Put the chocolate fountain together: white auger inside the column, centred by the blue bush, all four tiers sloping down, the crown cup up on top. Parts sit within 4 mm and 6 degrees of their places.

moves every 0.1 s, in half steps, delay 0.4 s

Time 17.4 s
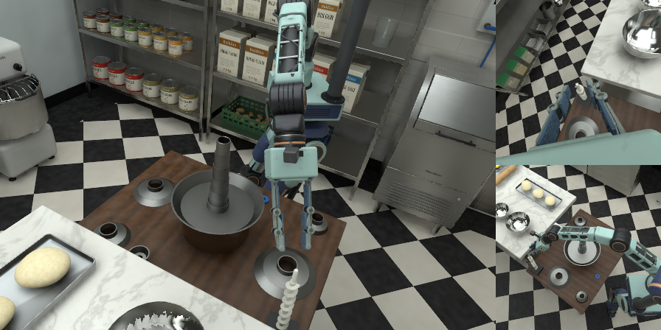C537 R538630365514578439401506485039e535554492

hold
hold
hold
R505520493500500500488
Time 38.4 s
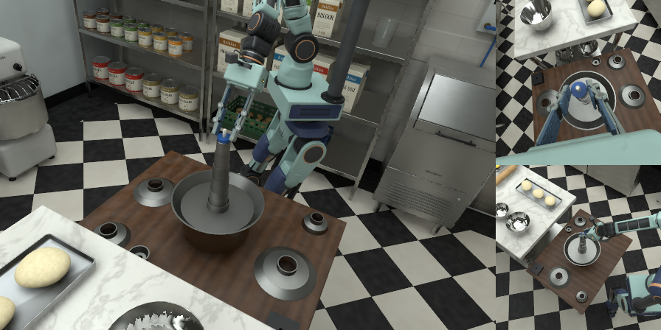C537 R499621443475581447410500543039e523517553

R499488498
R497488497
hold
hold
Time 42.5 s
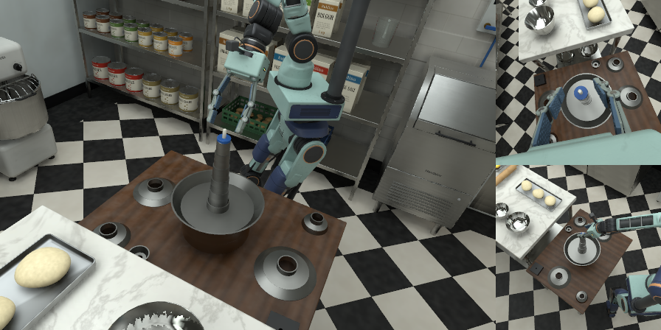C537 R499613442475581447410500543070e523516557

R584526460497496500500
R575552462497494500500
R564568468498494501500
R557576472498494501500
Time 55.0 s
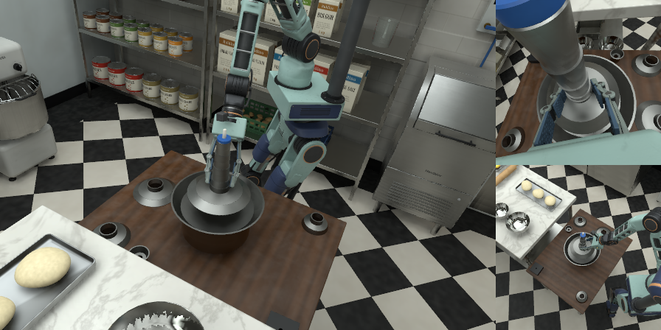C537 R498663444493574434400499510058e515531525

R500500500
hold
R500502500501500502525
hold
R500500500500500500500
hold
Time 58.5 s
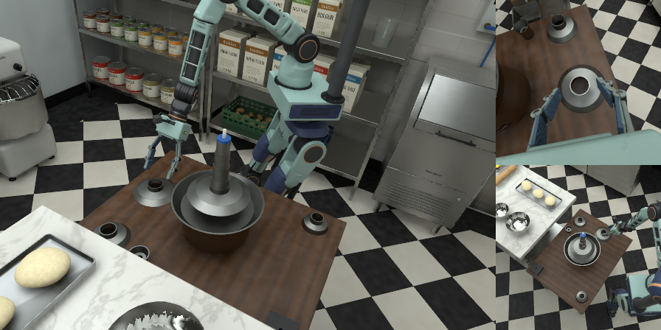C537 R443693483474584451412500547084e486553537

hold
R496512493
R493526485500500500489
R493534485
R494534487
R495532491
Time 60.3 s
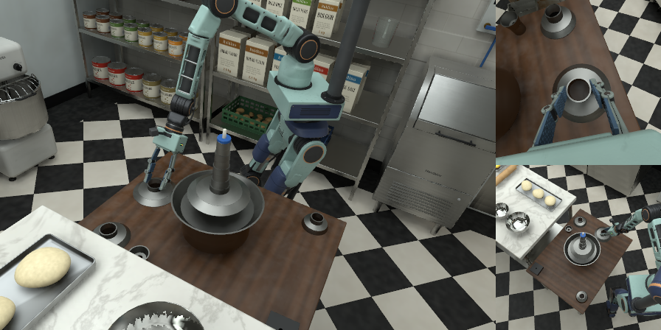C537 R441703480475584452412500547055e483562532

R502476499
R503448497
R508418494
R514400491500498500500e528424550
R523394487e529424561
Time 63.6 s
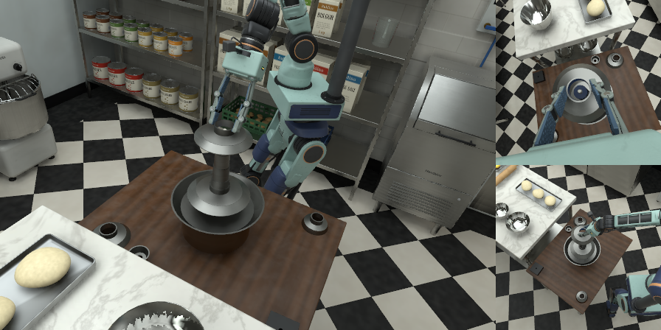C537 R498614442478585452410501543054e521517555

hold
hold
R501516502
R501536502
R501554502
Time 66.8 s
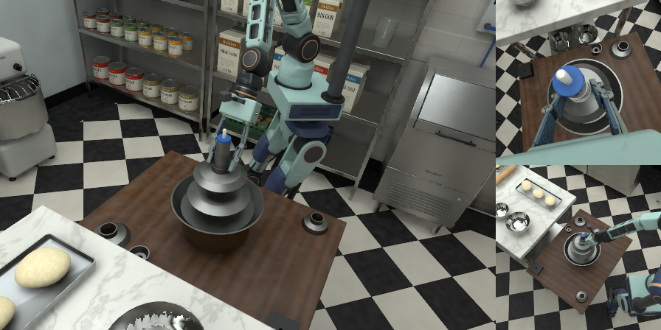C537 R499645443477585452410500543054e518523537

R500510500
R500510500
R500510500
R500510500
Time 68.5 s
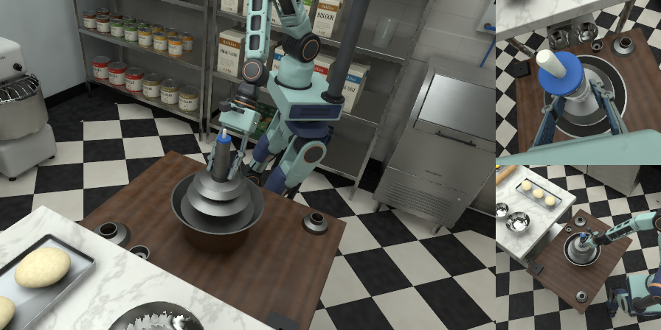C537 R499652443477585452410500543054e516527533

hold
hold
hold
hold
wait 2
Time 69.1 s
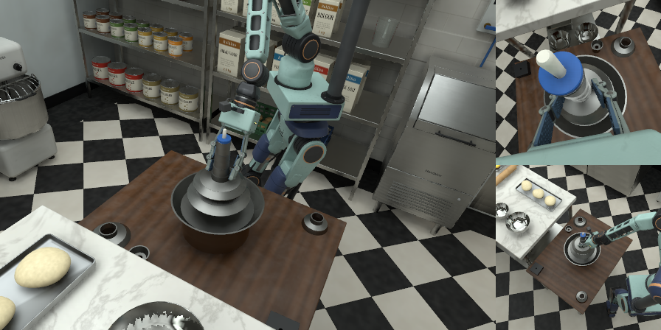C537 R499652443477585452410501543068e515527533

hold
R506484516
R511468535
R504460559
R488466577
R459480580500502500500
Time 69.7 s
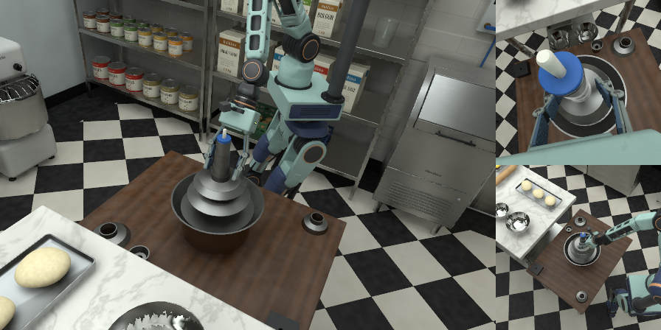C537 R499652443478585452410501543078e515527533

R434496565
R415514536500504500500e476508509
R408526511e454522488
R406536492500504500500e443534474
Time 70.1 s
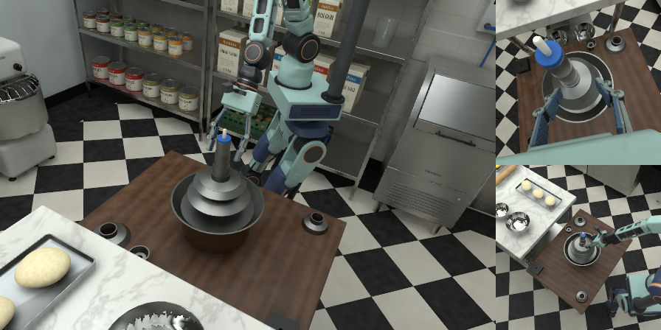C537 R498644457477584452410500543078e524518543

R405538479498506501500e444540463
R413540470500508503500e450544455
R416542463500508503500
R419546458500510503500
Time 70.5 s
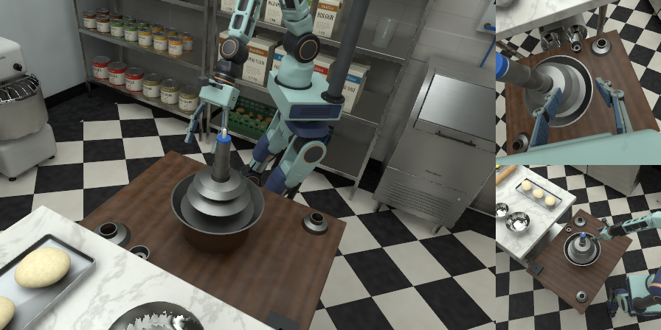C537 R482647463476584452411501545078e521519547

R424548454500510503500e472556435
R425550450498510504500e479560430
R428550447497512503500e484564430
R430552446497514503500e490570428
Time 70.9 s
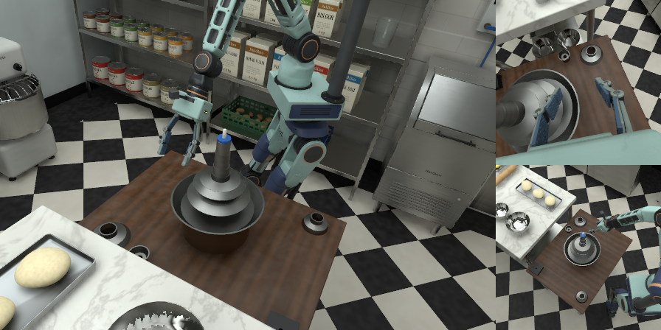C537 R460657457473584453413501550078e509529536

R433552444498512504500
R436556441498512504500
R435558440495514504500
R440560443495514504500
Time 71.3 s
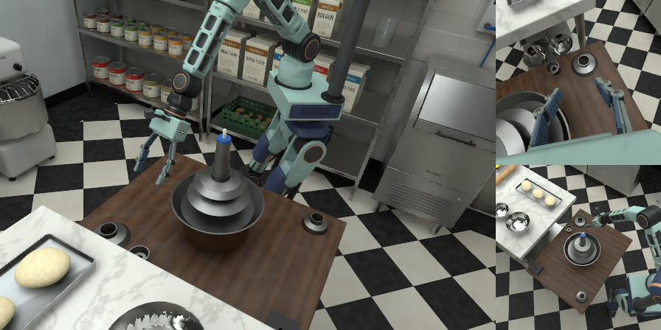C537 R444669447469583454418500557078e505542520

R446558446495514504500
R462548454498510504500
R476534471498506504500
R487516485497504503500
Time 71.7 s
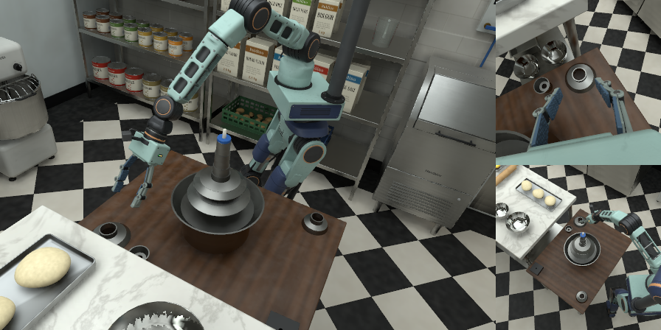C537 R429682435464582456424500564078e506561503

R494508492
hold
R499502498
hold
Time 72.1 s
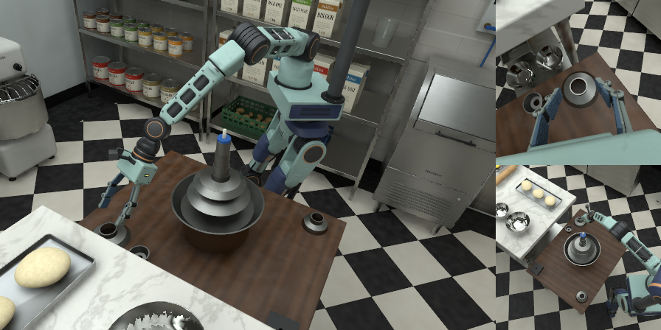C537 R422692428460581458428500569078e508580494

R499500498
hold
hold
hold
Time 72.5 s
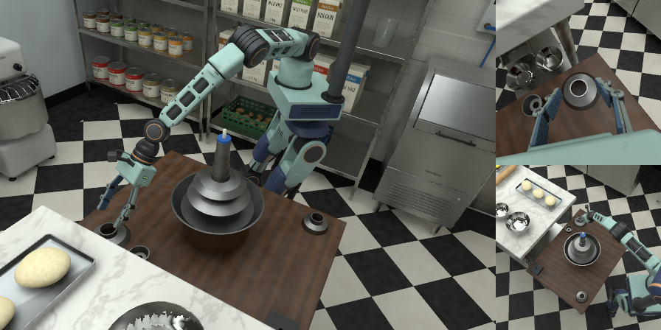C537 R421693427459581458428500569078e508582493

R499514496
R497526490500500500490
R495536488
R495536488
R496534493
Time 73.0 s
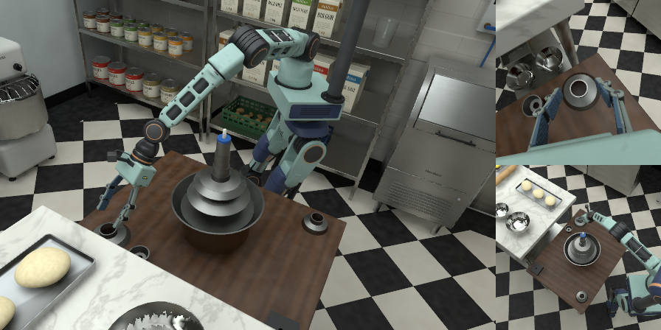C537 R421692427459581458428500569078e508582493

R496526495
R496514498
R499504498
hold
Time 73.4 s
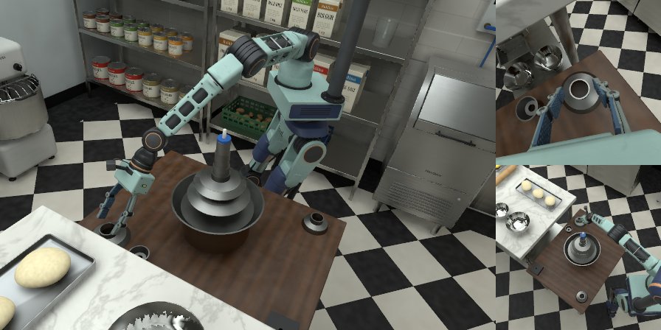C537 R420698425459581458428500569068e508590492

R500498500500500500467
R500500500
hold
hold
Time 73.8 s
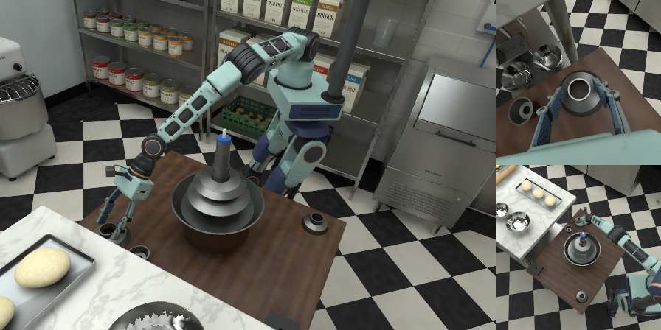C537 R420703424459581458428500570068e507595492

hold
hold
hold
hold
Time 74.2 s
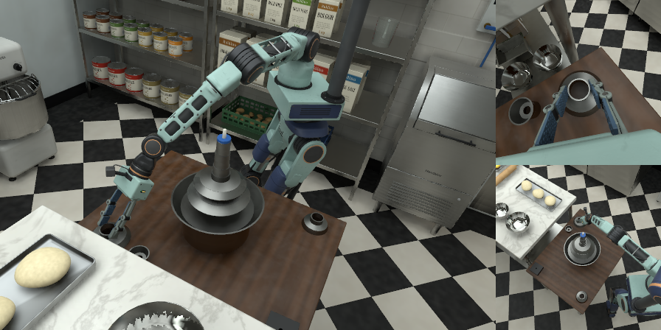C537 R420703424459581458428500570050e507594492

Re509504495
Re520514486
Re526522481
Re530524480
hold
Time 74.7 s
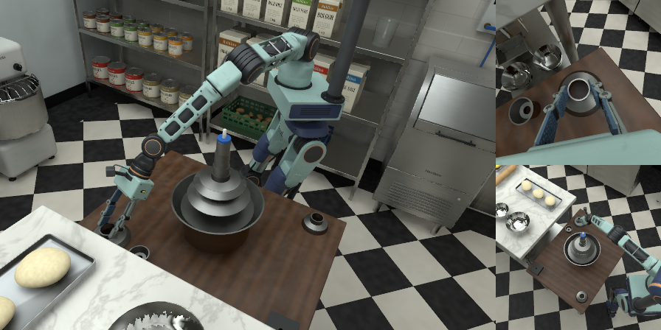C537 R420703424459581458428500570049e507594492

hold
hold
hold
hold
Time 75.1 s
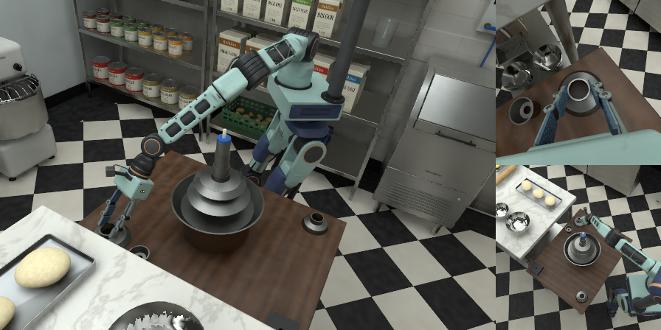C537 R420703424459581458428500569049e512598489

hold
R500498500
Re543550480
Re599658473
R504498492e583666491
Re553632508
Re528590516
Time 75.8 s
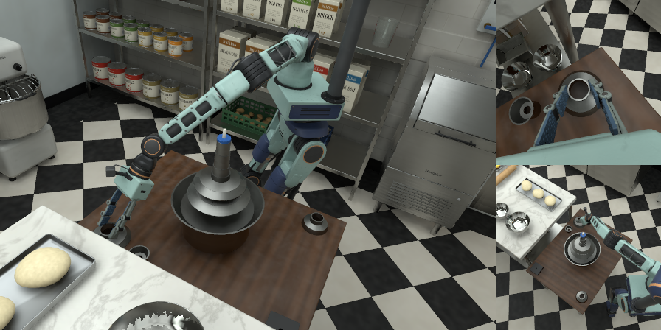C537 R420703424459581458428500570049e513599488

R510486490e518546509
R506466501498498501500e517508496
R514440504500496500500e526482484
R528418508500492500500e541468477
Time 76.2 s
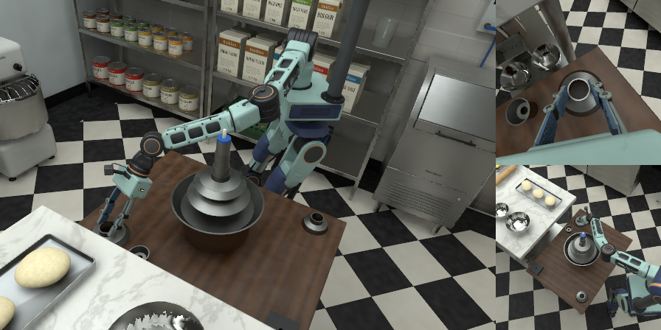C537 R419703425460582459429500570049e526624486

R537406511500490500500e549462475
R543406511503490500500e546462478
R544406510503488500500e543460480
R544406510503488500500e540458483
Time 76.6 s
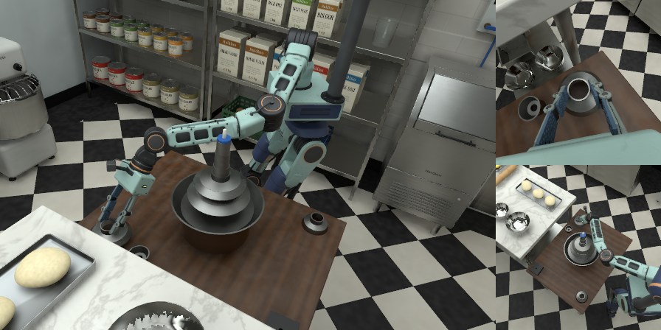C537 R421696424460581457427500569049e531628486

R544408513502488499500e535460486
R546410512502490499500e534456488
R547408513502490499500e535452489
R549408512500490500500e532456492
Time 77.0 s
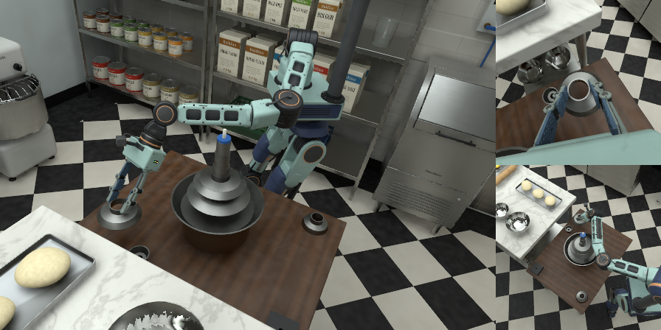C537 R430675426463581454422499562049e542620481

R547410513500490500500e532458495
R550408513503490500500e530456496
R551408515503492500500e533450496
R550412513502494499500e533454499
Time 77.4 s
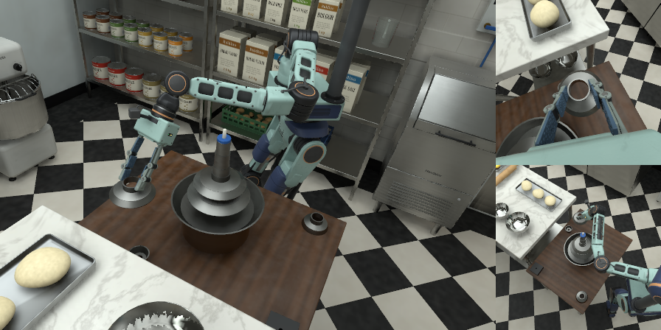C537 R441655429467581451417499556049e550610478

R553410514502494499500e533452502
R555410514502494499500e534452503
R558418517500494500500e535462505
R561414517500496500500e539460507
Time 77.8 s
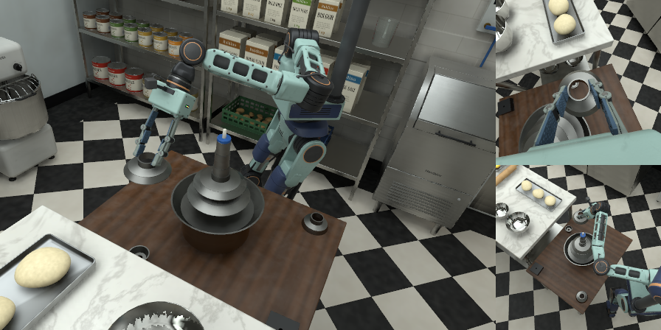C537 R450638431470581450413499550049e558601477

R565422516e542460510
R571428517502498499500e546466512
R579440521502496499500e557472516
R589456523e569486518
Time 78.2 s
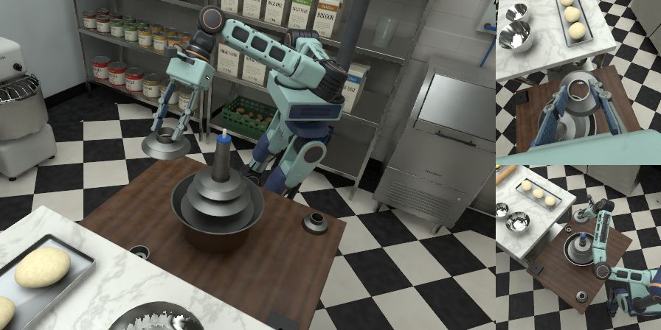C537 R464616434472581448411499546049e566592477

R593488525e576510520
R586524523e582528524
R562550516e572528524
R530562509503498500500e534544511
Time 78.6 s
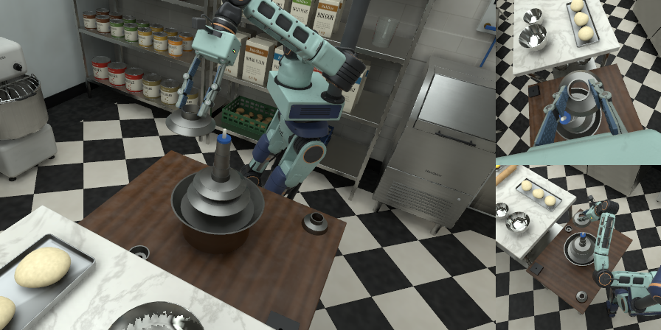C537 R480601438473581448410499544049e577585480

R508560504e507556499
R498550501e496550495
R498534501e499530498
R500518500e501514502
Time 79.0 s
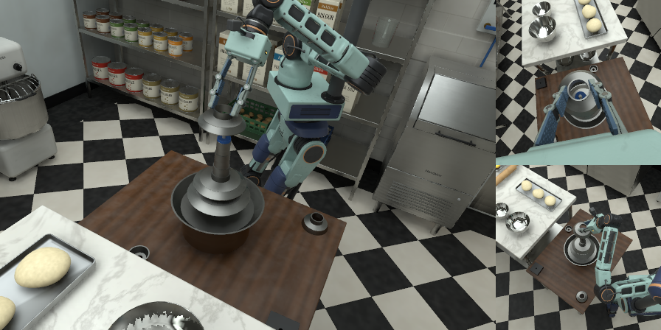C537 R496602442474581447410499543049e594589485

R500508500
hold
hold
hold
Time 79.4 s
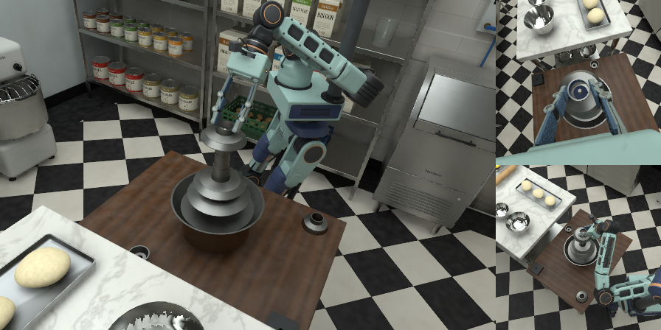C537 R498615443474581448410498543049e595599485

hold
hold
R501514502499500498500
R500530503499500496500
R500544503e494534499
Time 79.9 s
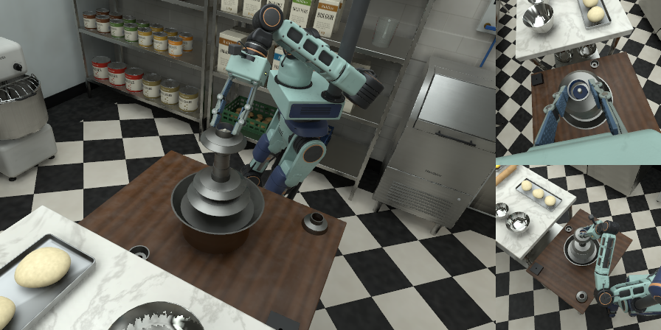C537 R498616443474581448410498543049e595600485

R498550501e493552501
R500544500e498548504
R501526502e498532504
R501516502e493520501
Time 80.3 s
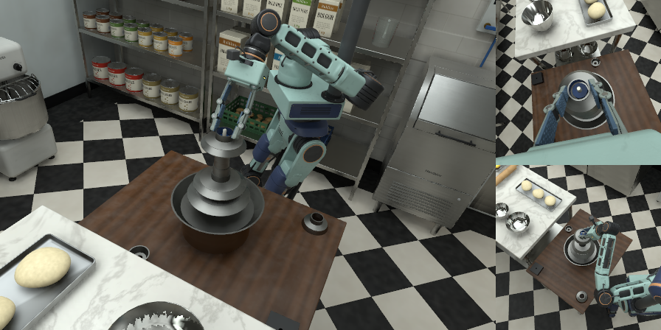C537 R499620443476582447410500543049e595601485

R500510500
hold
hold
hold
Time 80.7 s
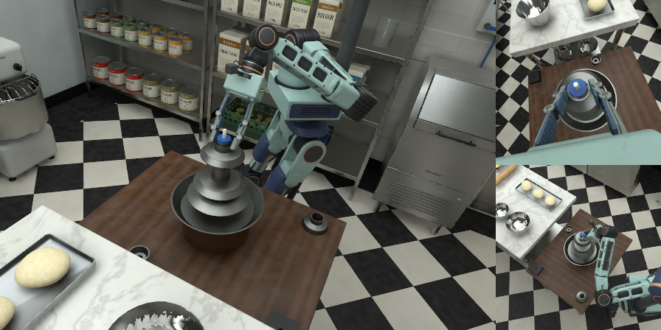C537 R499629443475582448410500543049e594611486

R500500500
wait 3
R500502500
R500506500502500499500
R500510500
R500510500
R500510500
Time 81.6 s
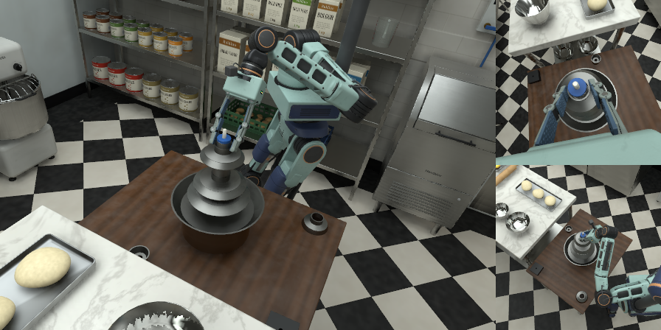C537 R498630443475582448410500543049e594612486

R501510502
R500510500e497518503
R500510500e491526502
R498512501e493518501
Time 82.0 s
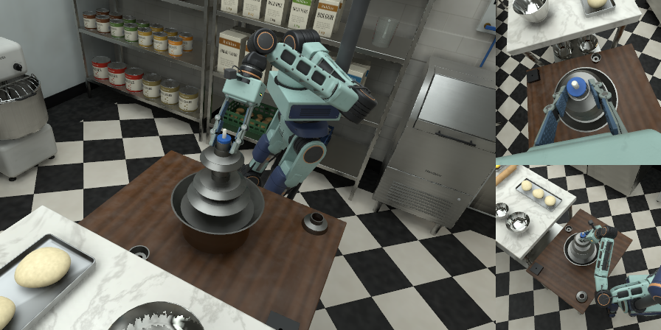C537 R498632443476582448410500543049e594613486

R500510500e498510501
R500510500e503510503
R501510502
R501510502
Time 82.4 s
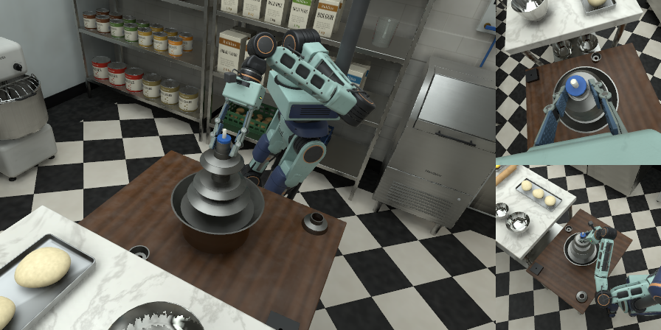C537 R498634443476582449410500543049e594616486

R500510500
R500512500e497516503
R500510500e493524504
R500510500e495518504
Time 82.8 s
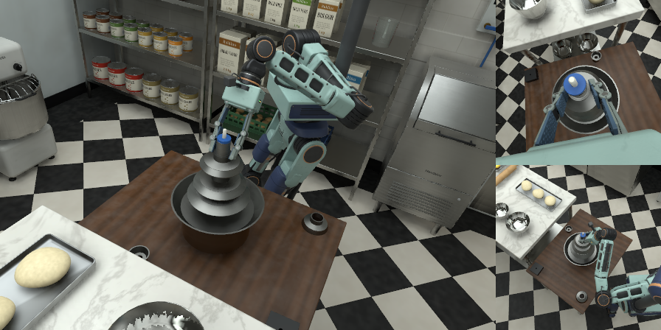C537 R498636443476582448410500543049e594619487

R500510500e500510503
R500512500e503508503
R501510502e500508503
R501508502e498516504
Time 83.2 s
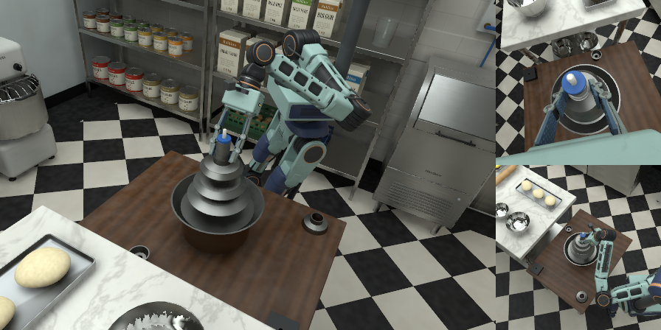C537 R498639443476582448410500543049e593622487

R500508500e493518504
Re494512502
R500500500e502494499
hold
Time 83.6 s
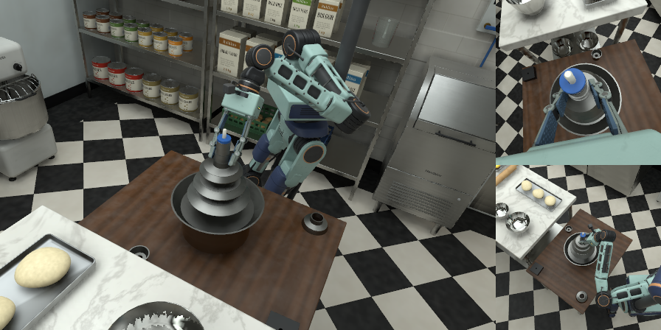C537 R499642443476582448410500543049e594624488

hold
hold
hold
hold
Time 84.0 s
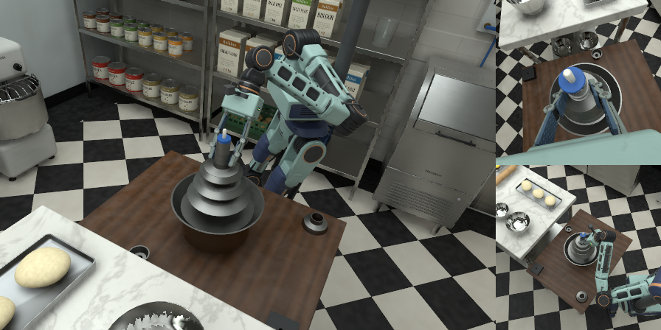C537 R499642443476582448410500543049e593626489

R500500500500500500525
hold
hold
hold
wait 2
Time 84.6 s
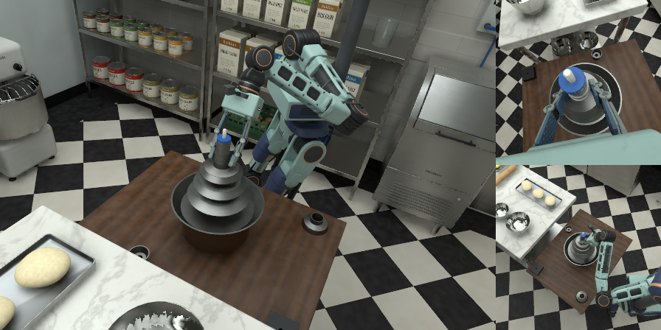C537 R499642443476582448410500543052e593626489

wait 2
R507484518
R514468535500496500500e500492497
R516458557500484500500e497460487
R509460570503472500500e495410475
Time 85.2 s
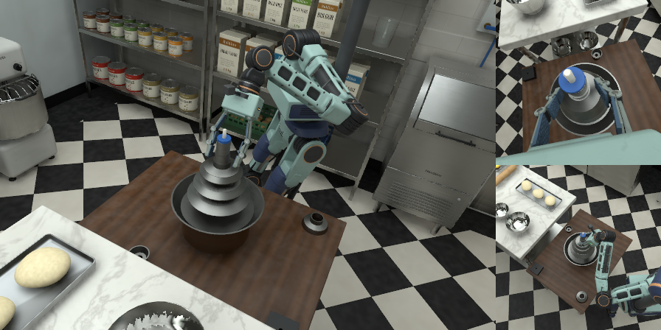C537 R499642443476582448410500543074e593626489

R495470561504464499500e476388468
R486478545506462498500e451392468
R477484535506464498500
R477484532504466499500
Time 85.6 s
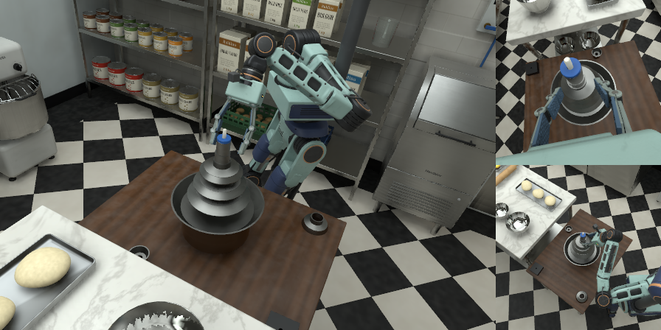C537 R501635453480582446406500535074e593621487

R482488525504472499500e454428488
R488490517502480499500e469428497
R495494509500490500500e482466500
Re497496500
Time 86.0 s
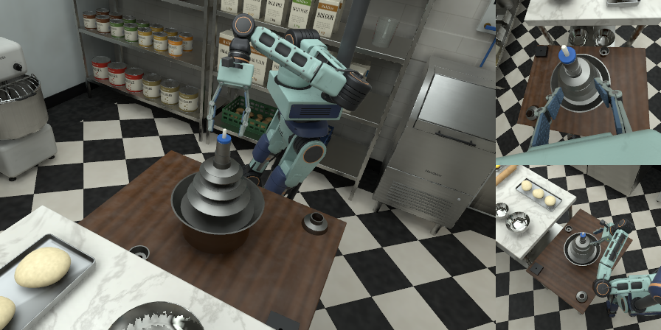C537 R498630462495583445400500508074e584601481

R500500500
hold
hold
Re509462508
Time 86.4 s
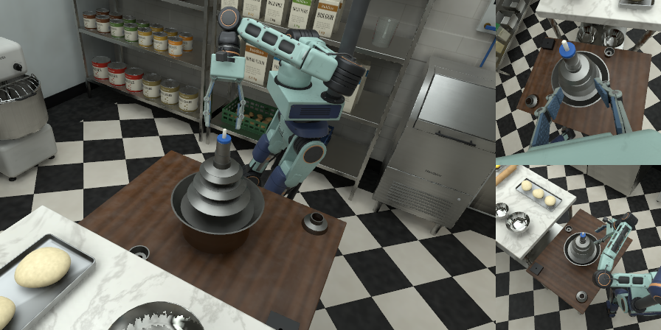C537 R496628466503584445400500495074e576589479

Re515428516
R500498500e515416521
Re513416525
Re510416531
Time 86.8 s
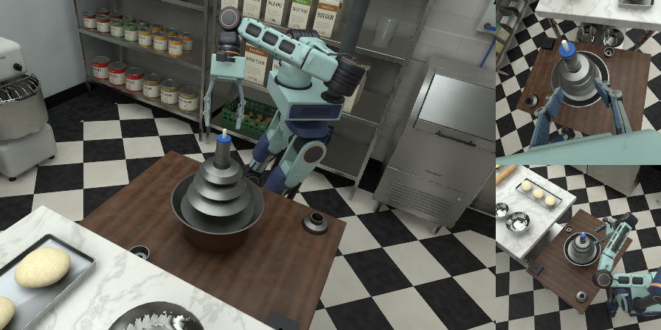C537 R496628466502584446400500496074e576590479

Re508416535
Re503418539
R500500503e497420541
Re493422545
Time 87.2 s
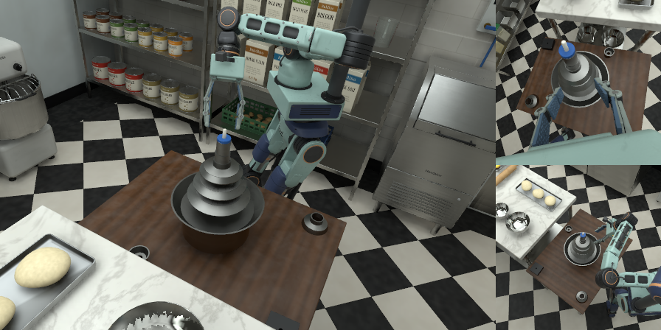C537 R496628466503584445400500495074e579572483

Re488424549
Re485428551
Re479432553
Re476438553
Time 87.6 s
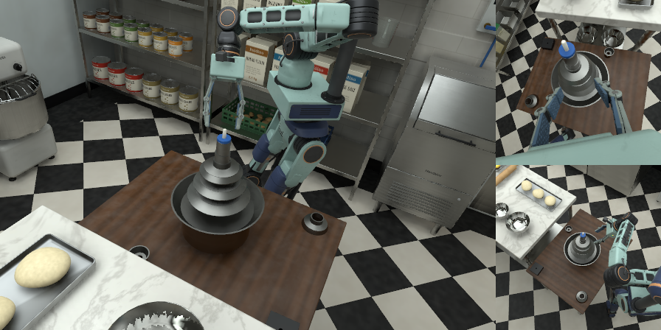C537 R496629466503584445400500495074e579554492

Re472440557
R498500501e467444558
Re464448558
Re473466543
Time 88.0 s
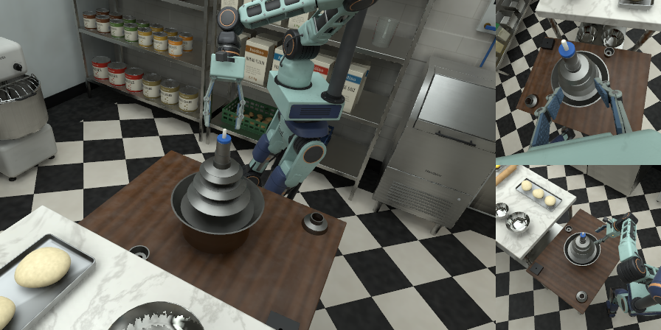C537 R496629466503584445400500495074e576538503

hold
hold
hold
hold
